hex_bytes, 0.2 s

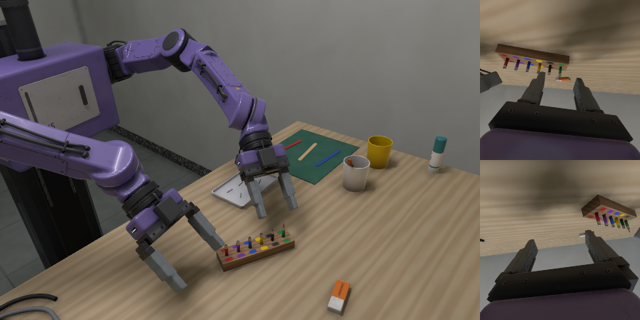R -92 452 429, 63 67 -39, 53 0 85, 94. L 53 453 566, 25 69 -68, 94 0 35, 57. Camera 521, -2 51 86, 100 5 0

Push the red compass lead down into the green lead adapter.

8008008008008008000007E980470D8008008000AD
